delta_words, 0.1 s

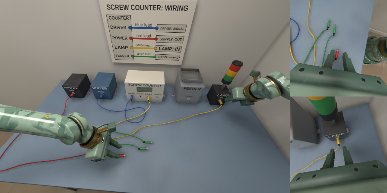R 431 442 403, 3 87 49, 100 1 -7, 26. L -110 495 173, 50 87 -1, -1 0 -100, 27. Base. Head 4 46. Camera 559, 0 72 69, 100 0 0

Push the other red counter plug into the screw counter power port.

R right 0 L left 1 down 25 away 1 tipaway 0 B500500500
